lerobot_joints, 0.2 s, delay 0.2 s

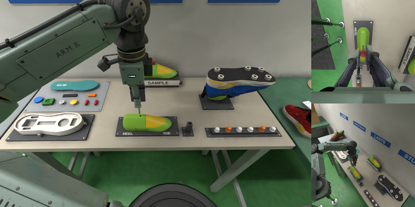R joints -96 108 60 122 -122 -104 38, 520 166 146, 0 0 -100, 95 30 0, 15. Torso joints 560. Base. Head 17 47. Camera 232 23 469, 65 20 -73, 29 -96 0
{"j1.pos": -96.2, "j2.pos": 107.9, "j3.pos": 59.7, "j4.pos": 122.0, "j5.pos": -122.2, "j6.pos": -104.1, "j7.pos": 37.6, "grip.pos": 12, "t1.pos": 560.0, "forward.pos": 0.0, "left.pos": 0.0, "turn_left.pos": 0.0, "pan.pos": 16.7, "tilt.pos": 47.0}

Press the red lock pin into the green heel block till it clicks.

{"j1.pos": -96.2, "j2.pos": 107.9, "j3.pos": 60.1, "j4.pos": 122.4, "j5.pos": -121.9, "j6.pos": -103.7, "j7.pos": 37.4, "grip.pos": 0, "t1.pos": 560.2, "forward.pos": -0.2, "left.pos": 0.2, "turn_left.pos": 0.0, "pan.pos": 16.5, "tilt.pos": 46.9}
